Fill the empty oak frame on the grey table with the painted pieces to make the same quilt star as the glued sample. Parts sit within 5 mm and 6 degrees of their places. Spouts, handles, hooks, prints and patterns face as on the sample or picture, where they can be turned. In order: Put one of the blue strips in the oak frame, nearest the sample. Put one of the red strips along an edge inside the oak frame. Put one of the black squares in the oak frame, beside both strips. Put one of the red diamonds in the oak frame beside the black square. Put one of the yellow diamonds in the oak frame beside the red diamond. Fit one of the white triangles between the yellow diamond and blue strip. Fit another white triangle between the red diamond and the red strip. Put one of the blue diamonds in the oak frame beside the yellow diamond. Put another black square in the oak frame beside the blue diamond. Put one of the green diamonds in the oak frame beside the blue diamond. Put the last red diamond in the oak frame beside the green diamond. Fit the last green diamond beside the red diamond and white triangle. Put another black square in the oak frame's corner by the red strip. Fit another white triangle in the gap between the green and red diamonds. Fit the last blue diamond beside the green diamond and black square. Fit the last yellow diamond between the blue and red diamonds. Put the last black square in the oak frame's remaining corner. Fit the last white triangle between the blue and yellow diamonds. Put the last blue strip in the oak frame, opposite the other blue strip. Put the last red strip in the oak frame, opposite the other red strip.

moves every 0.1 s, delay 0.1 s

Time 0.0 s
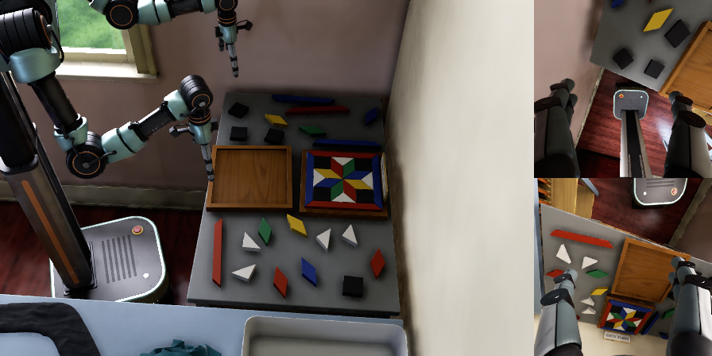C548 R455782520500600500471500596126t500425646i512574647m488574647e385749492 L468786637500600500529500404126t500575645i512426647m488426647e389729625

R499499500 L498499500
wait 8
R496499501 Lt500499500i500501500m500501500
R485501502 L499499501t500491500i500509500m500509500
R471504503 Lt500488500i500512500m500512500
R455508504 Lt500489500i500511500m500511500
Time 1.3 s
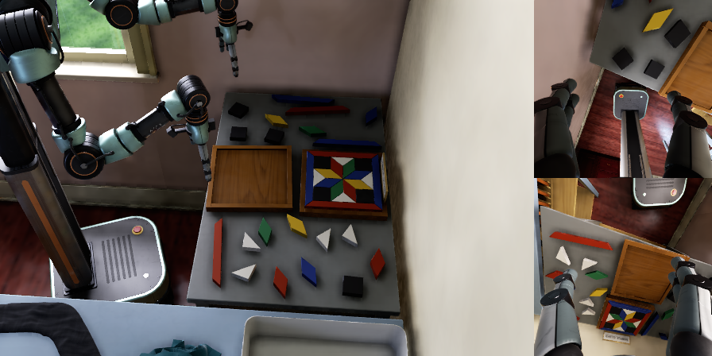C548 R450783521500600500471500596126t500425646i512574647m488574647e380750492 L469786637500600500529500404116t500568646i512434647m488434647e389729625

R443510505 Lt500492500i500511500m500511500
R438510506 Lt500493500i500511500m500511500
R439510506 Lt500494500i500511500m500511500
R447509505 Lt500494500i500511500m500511500
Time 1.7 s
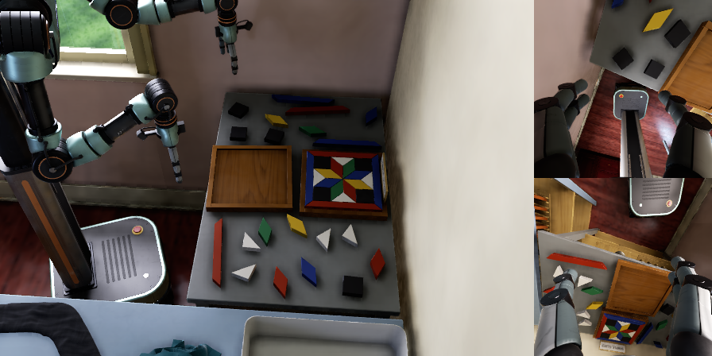C548 R426787523500600500471500596126t500425646i512574647m488574647e356751493 L468785637500600500529500404094t500558646i512447647m488447647e389729625

R456508504 Lt500494500i500511497m500511497
R467506503 Lt500493500i500511493m500511493
R479503502 Lt500492499i500512487m500512487
R489501501 Lt500491497i500512486m500512486
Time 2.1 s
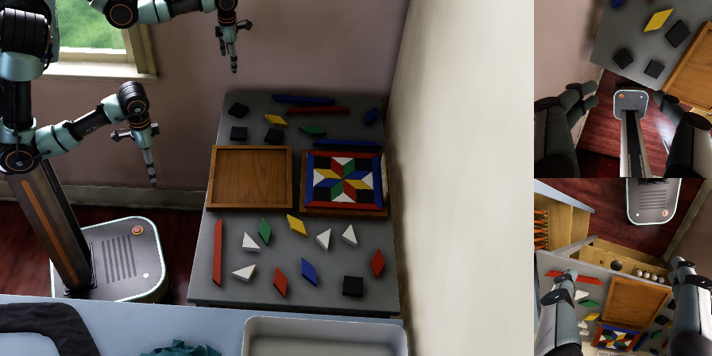C548 R412790524500600500471500596126t500425646i512574647m488574647e339749498 L468786638500600500529500404071t500550646i512462640m488462640e390728625

Lt500491494i500511490m500511490
Lt500491491i500504495m500504495
Lt500489488i500503499m500503499
Lt500489489i500502500m500502500
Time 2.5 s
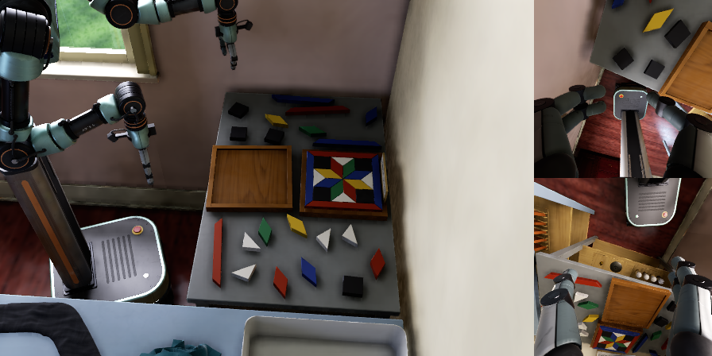C548 R412790524500600500471500596126t500425646i512574647m488574647e338748499 L468786637500600500529500404049t500537637i512471630m488471630e390728625

Lt500491493
R498499501 L497498500t500496502i500504499m500504499
Lt500506504i500501500m500501500
Lt500501499
Lt500499496
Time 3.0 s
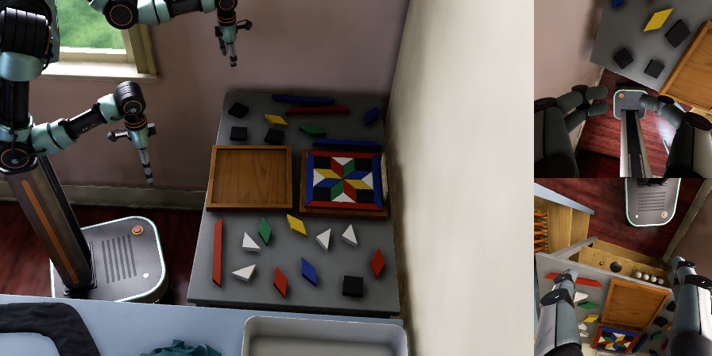C548 R412790525500600500471500596126t500425646i512574647m488574647e338748499 L468785637500600500529500404041t500533634i512474630m488474630e389729625

Lt500496496
Li500499500m500499500
Lt500498500 B501500497
L498498500 B506501489
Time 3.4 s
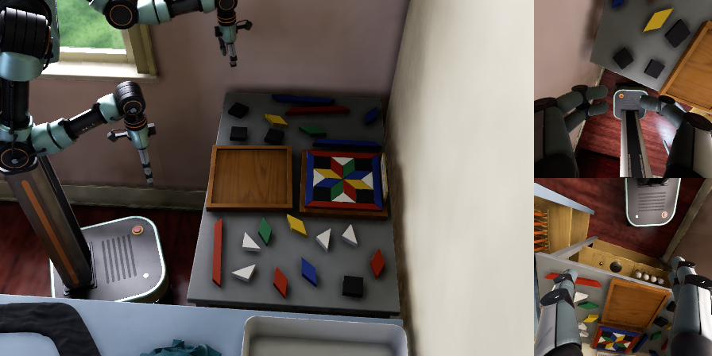C548 R412790524500600500471500596126t500425646i512574647m488574647e338748499 L468785637500600500529500404039t500530629i512473630m488473630e389729625

B513502476
R500499500 L500500500 B520503462
B526504450
B532505440
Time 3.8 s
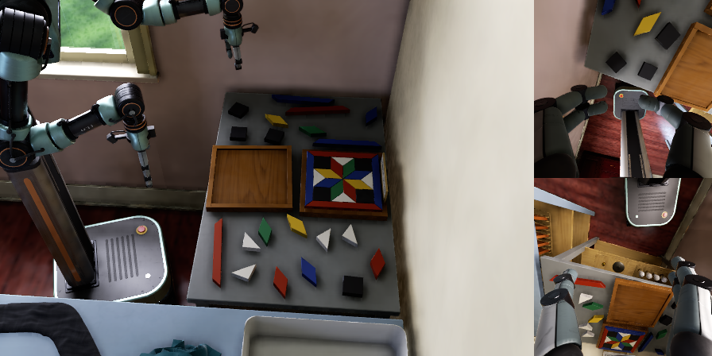C548 R413790521500600500479500598126t500425646i512574647m488574647e338748502 L478785629500600500521500402038t500528630i512473630m488473630e402729622

B536505432
B539505425
B541505420
B542505419
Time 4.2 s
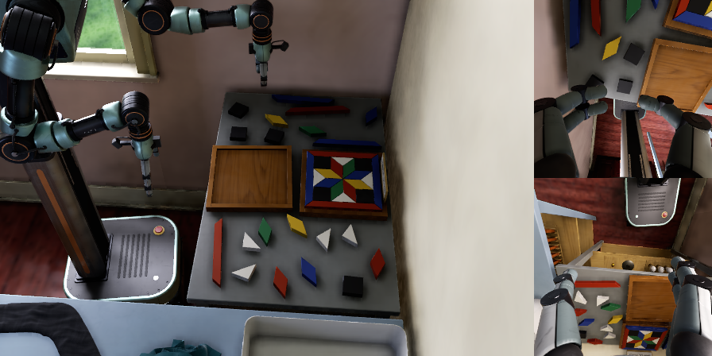C548 R417790511500600500498500600126t500425646i512574647m488574647e340748508 L502785605500600500502500400038t500528630i512473630m488473630e427729612

B541504420
B540504422
B537505428
B534505434
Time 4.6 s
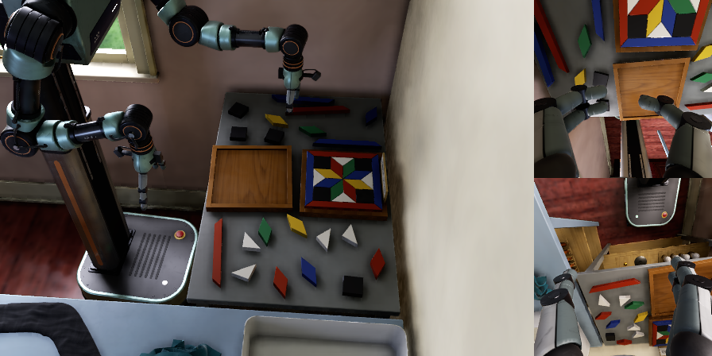C548 R419790499500600500521500598126t500425646i512574647m488574647e342748513 L523785571500600500479500402038t500528630i512473630m488473630e450729596

B529504445
B523503455
B516503468
B509502481
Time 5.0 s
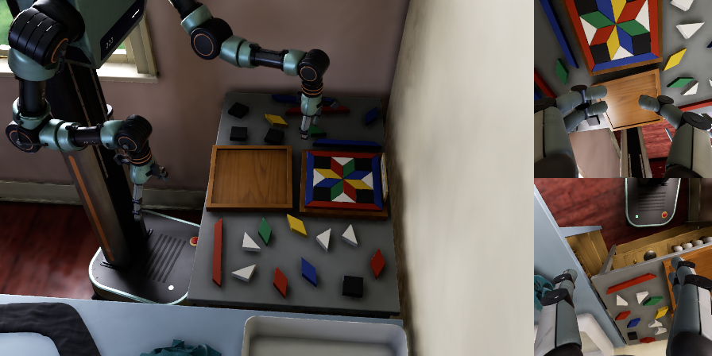C548 R419790491500600500535500594126t500425646i512574647m488574647e344748516 L532786546500600500465500406038t500528630i512473630m488473630e462729584

hold
hold
hold
hold
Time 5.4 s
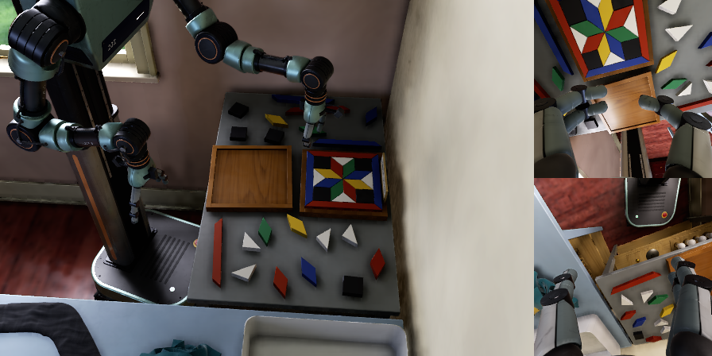C548 R418790490500600500537500593126t500425646i512574647m488574647e344748517 L532785543500600500463500407038t500528630i512473630m488473630e463729583

hold
L500504510500508500500
L499507522500516500500
L497511537500526500500
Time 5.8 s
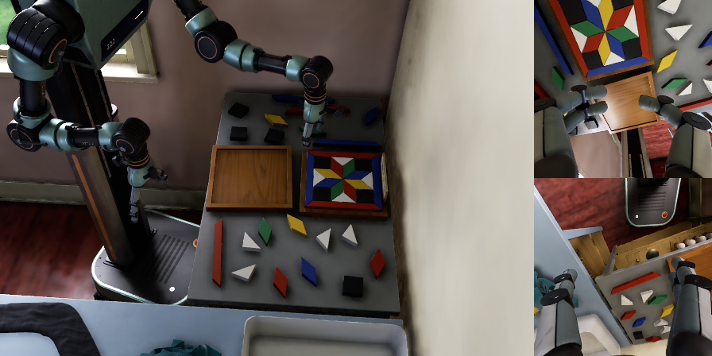C548 R418790490500600500537500593126t500425646i512574647m488574647e345748517 L533786545500600500457500410038t500528630i512473630m488473630e463731585

L497513545500532500500
L497515549500535500500
L499516549500536500500
L499516547500536500500
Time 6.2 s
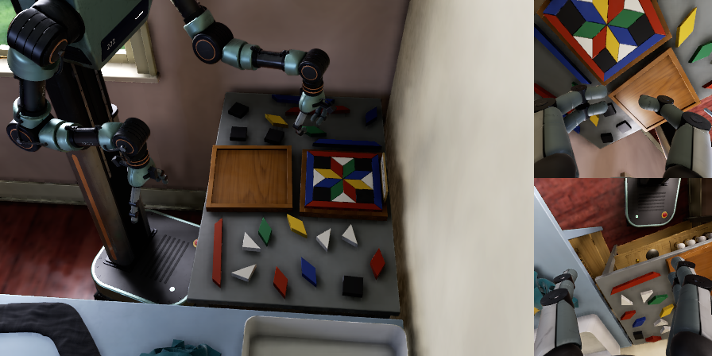C548 R418790490500600500537500593126t500425646i512574647m488574647e345748517 L532792563500600500422500437038t500528630i512473630m488473630e459739597

L499516547500536500500
L498515547500535500500
L498515548500535500500
L497515548500536500500
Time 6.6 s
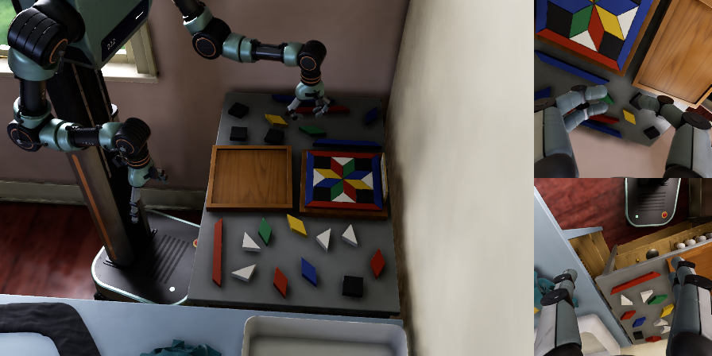C548 R418790490500600500537500593126t500425646i512574647m488574647e345748516 L532799582500600500402500482038t500528630i512473630m488473630e457744612

L498516548500536500500
L498515547500536500500
L498515546500535500500
L498516547500535500500
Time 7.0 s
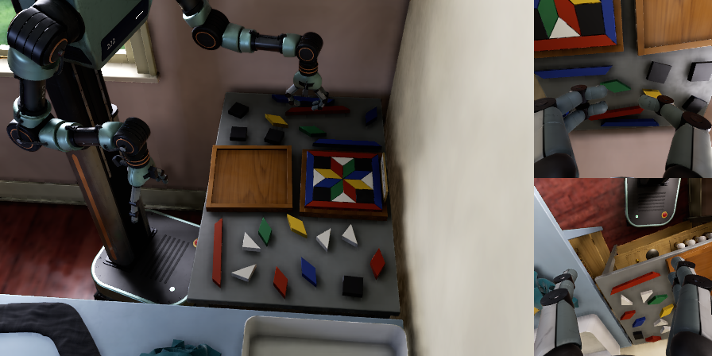C548 R418790490500600500537500593126t500425646i512574647m488574647e345748516 L532805601500600500405500532038t500528630i512473630m488473630e455745627

L499516547500536500500
L498515547500536500500
L498515547500536500500
L498515546500535500500
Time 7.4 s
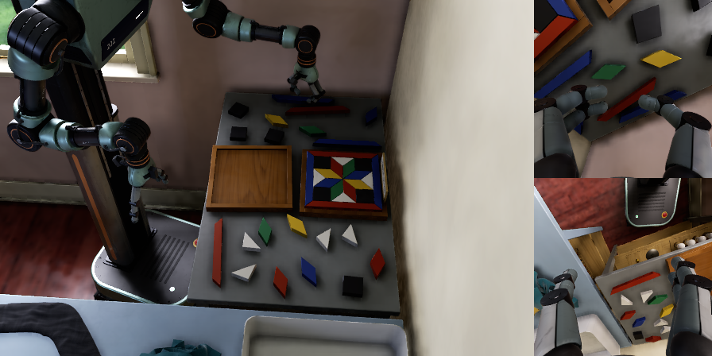C548 R418790490500600500537500593126t500425646i512574647m488574647e345748516 L531812621500600500433500574038t500528630i512473630m488473630e454743640

L498515546500535500500
L498515547500535499500
L498514546500535499500
L498513542501532500500
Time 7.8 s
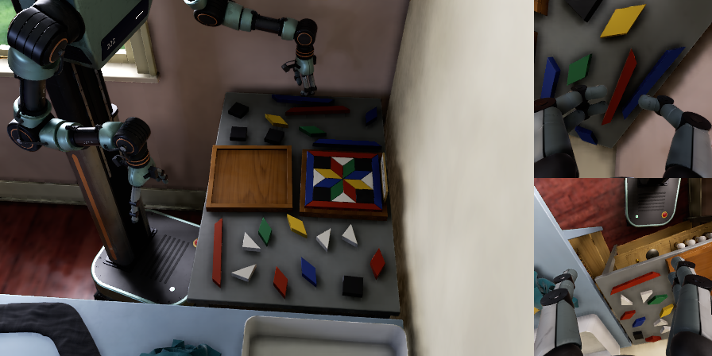C548 R418790490500600500537500593126t500425646i512574647m488574647e345748516 L531819640500600499476501597038t500528630i512473630m488473630e455739649

L498511535501527500500
L499507524500519499500
L498504515500513499500
L498501507
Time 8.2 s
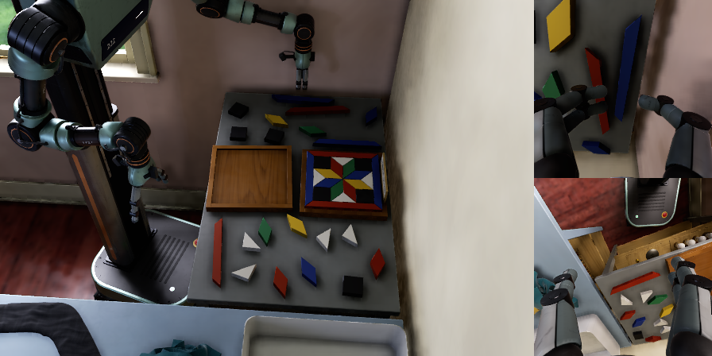C548 R418790491500600500537500593126t500425646i512574647m488574647e345748517 L531823653500600500509500600038t500528630i512473630m488473630e456737653

hold
L499498499500500500500
hold
L499499499
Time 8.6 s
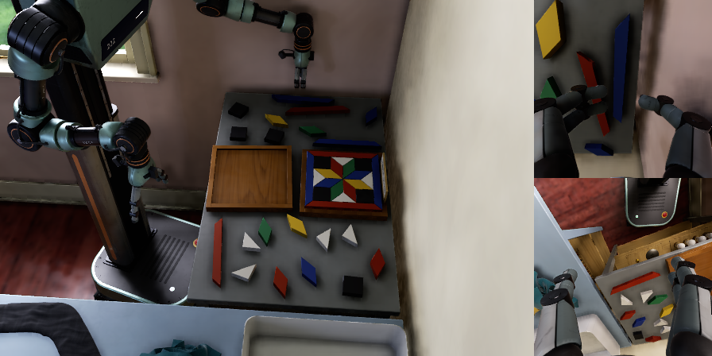C548 R418790490500600500537500593126t500425646i512574647m488574647e345748517 L531824654500600500513500599038t500528630i512473630m488473630e456737653

R498505500e500505500 L499504500e501505499
R498513500e500513500 L499512500e501513499
R498521500e500520500 L499520499e501520498
R499525499e500522500 L499525499e502523497
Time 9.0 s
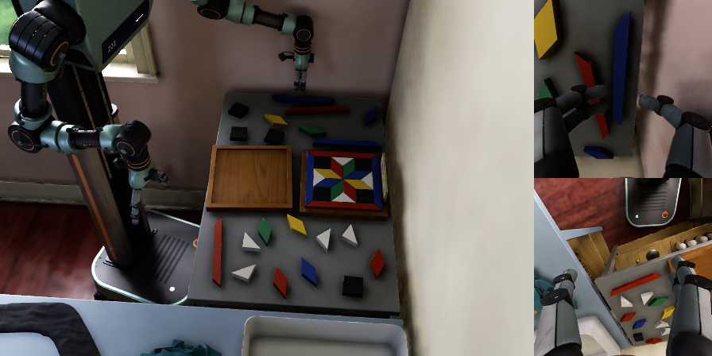C548 R418795491500600500537500593126t500425646i512574647m488574647e345753517 L531829654500600500513500599038t500528630i512473630m488473630e457741652

R499525499e500522500 L499525500e502522497
R499523499e500522500 L499522500e501522499
R499517500e501523500 L499516500e498522503
R499508500e502516499 L499507500e498515504
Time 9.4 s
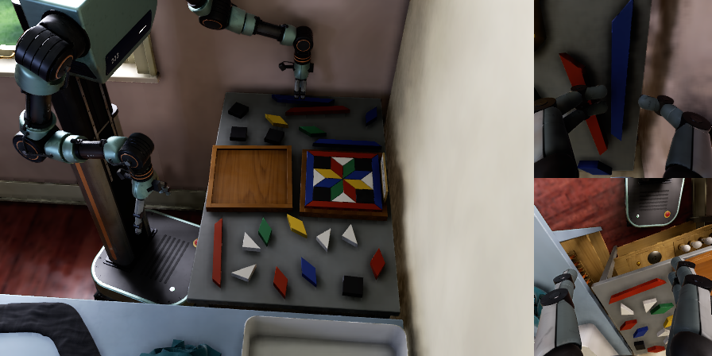C548 R418804490500600500537500593126t500425646i512574647m488574647e345762517 L531838654500600500513500599038t500528630i512473630m488473630e457750652

hold
hold
hold
hold
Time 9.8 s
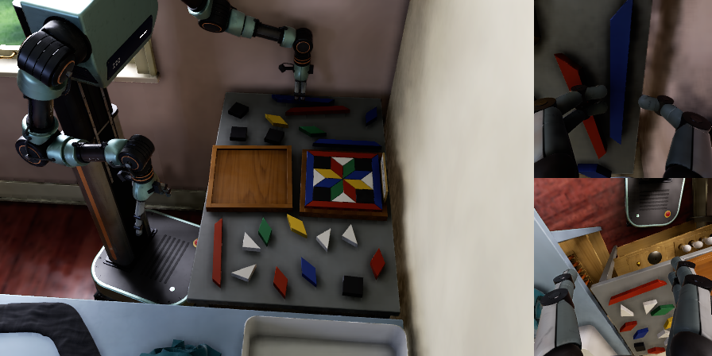C548 R418805491500600500537500593126t500425646i512574647m488574647e345763516 L531839654500600500513500599038t500528630i512473630m488473630e456752653

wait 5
L498499498
hold
hold
L499498500
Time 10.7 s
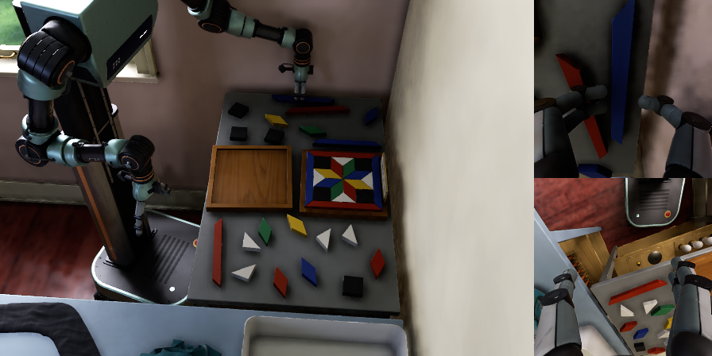C548 R418805491500600500537500593126t500425646i512574647m488574647e345763517 L531839654500600500513500599038t500528630i512473630m488473630e456752653

hold
hold
L500500502501500500500
L502501503503500500500
L503502503503501499500
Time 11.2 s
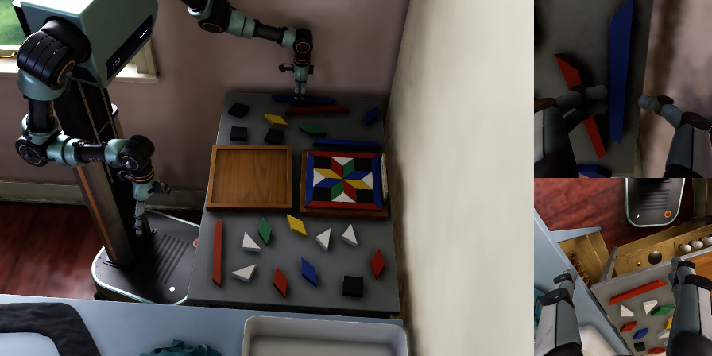C548 R418805491500600500537500593126t500425646i512574647m488574647e345763517 L531839655500600501513499599038t500528630i512473630m488473630e457752652

L503502503503501499500
L502502504503501500500
L502501503504500500500
L502501503504500499500
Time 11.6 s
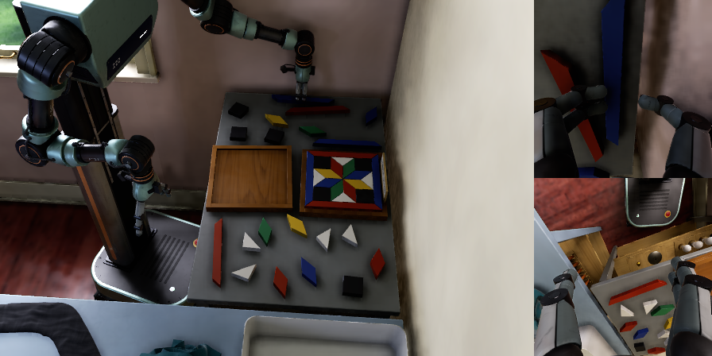C548 R418805490500600500537500593126t500425646i512574647m488574647e345763517 L533840656500600506514494599038t500528630i512473630m488473630e459752650

L503502504503500499500
L499499500500500500500
hold
hold
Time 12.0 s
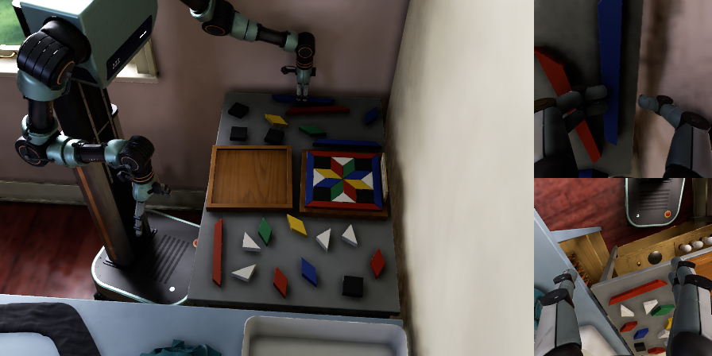C548 R418805490500600500537500593126t500425646i512574647m488574647e345763517 L533840656501600508514492599038t500528630i512473630m488473630e459752649

hold
hold
hold
Li500501500m500501500
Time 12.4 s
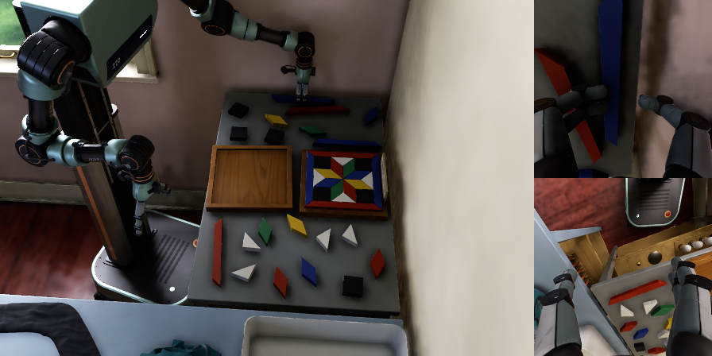C548 R418805490500600500537500593126t500425646i512574647m488574647e345763517 L533840656501600508514492599038t500528630i512473630m488473630e459752649

L499497500t500499500
L499496499499500500500t500494498i500505499m500505499
L499496494496500500500t500489495i500509497m500509497
L499497488492500500500t500487494i500511496m500511496
L499498488t500491496
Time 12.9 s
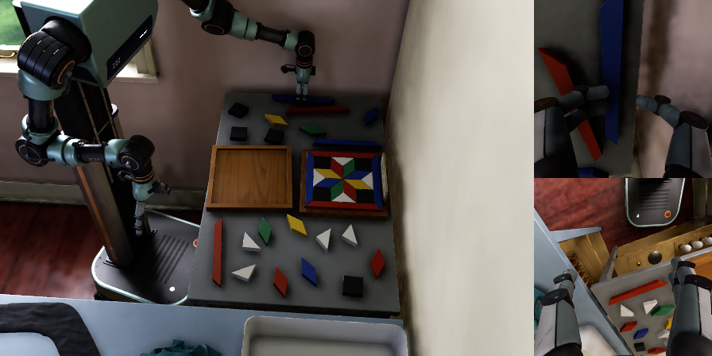C548 R418805491500600500537500593126t500425646i512574647m488574647e345763517 L533840655501600504514496599025t500521627i512479629m488479629e459752650

L500500493497500501500t500506504i500496503m500496503
L500505496
L499508498i500493503m500493503
L498507499
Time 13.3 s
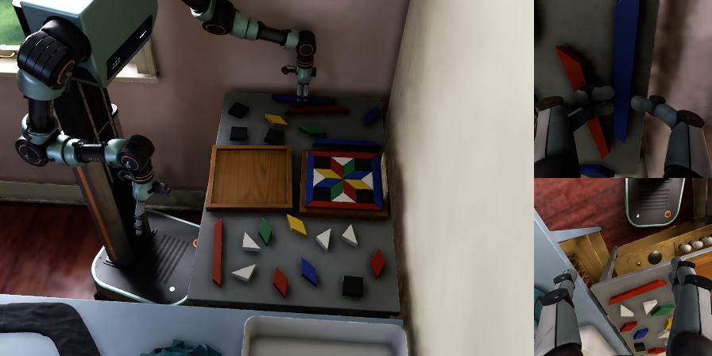C548 R418805491500600500537500593126t500425646i512574647m488574647e345763517 L533841652499600499514501599027t500522629i512478630m488478630e460751648

L499503500
L499501500
hold
hold
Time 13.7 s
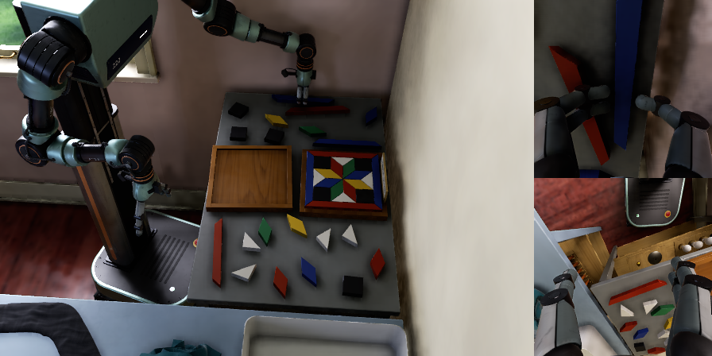C548 R418805491500600500537500593126t500425646i512574647m488574647e345763517 L533843652500600500514501599031t500525630i512476631m488476631e461751647

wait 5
Lt500493500i500505500m500505500
hold
Li500505500m500505500
Li500505500m500505500
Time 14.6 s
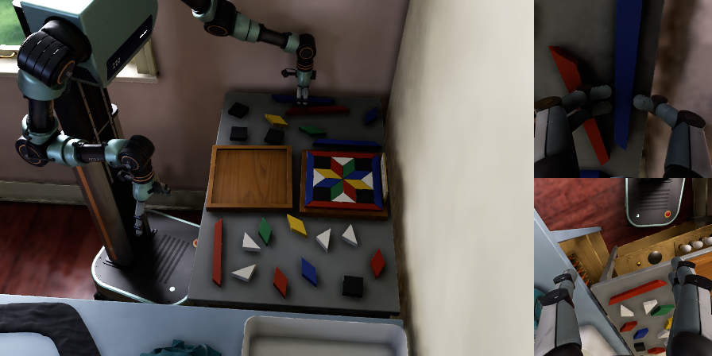C548 R418805491500600500537500593126t500425646i512574647m488574647e345763517 L533843652500600500514501599021t500518630i512480631m488480631e461751647

Lt500499500i500505500m500505500
Lt500498500i500505500m500505500
Lt500497500i500505500m500505500
Lt500497500i500505500m500505500
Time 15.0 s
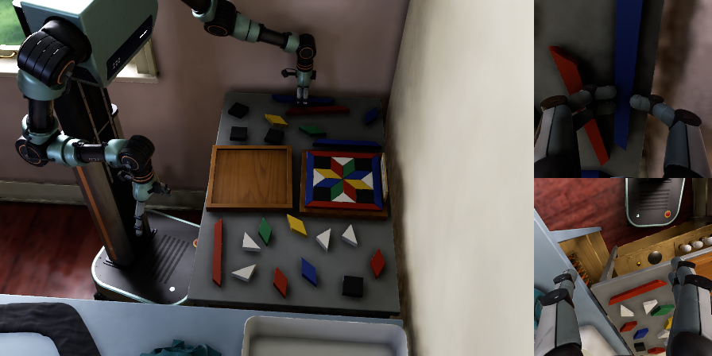C548 R418805491500600500537500593126t500425646i512574647m488574647e345763517 L533843652500600500514501599014t500517630i512485631m488485631e461751647

Lt500496500i500505500m500505500
Lt500496500i500505500m500505500
Lt500496500i500505500m500505500
Lt500496500i500505500m500505500
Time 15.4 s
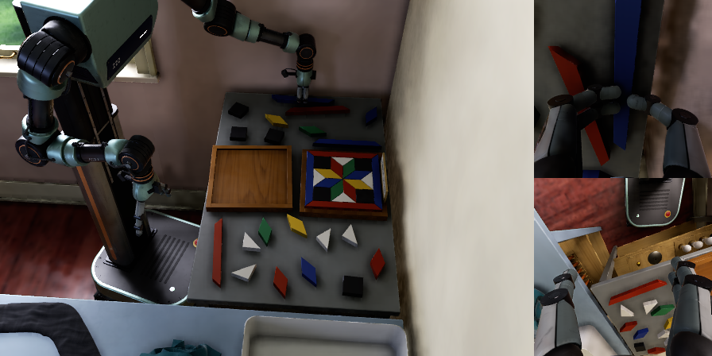C548 R418805491500600500537500593126t500425646i512574647m488574647e345763517 L533843652500600500514501599004t500513630i512491631m488491631e461751647

Lt500496500i500504500m500504500
Lt500496500i500503500m500503500
L499494499500501499500t500495500
L499487499500503499500t500499498i500502499m500502499
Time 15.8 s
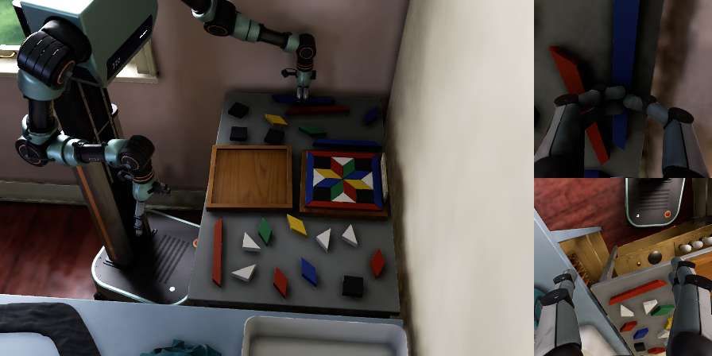C548 R418805491500600500537500593126t500425646i512574647m488574647e345763517 L533843652500600500514501599000t500508630i512495631m488495631e461752648

L499480500500505500500t500497497i500504498m500504498
L499475501500506500500t500496496i500505497m500505497
L499477500500505500500i500504498m500504498
L499483500500503500500t500499500i500501500m500501500
